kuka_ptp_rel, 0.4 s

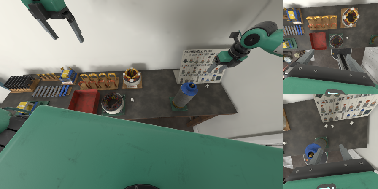R joints 112 60 -114 108 94 -74 -150, 582 -331 347, 15 4 -99, 27 -96 0, 60. L joints -15 122 30 113 123 -88 35, 460 385 525, 0 0 -100, 0 -100 0, 110. Torso joints 749. Base. Camera 121 12 743, 49 9 -86, 18 -98 0

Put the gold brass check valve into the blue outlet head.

R: PTP_REL {A1 -0.11, A2 -0.35, A3 0.11, A4 -1.79, A5 0.75, A6 -0.99, A7 -1.69}
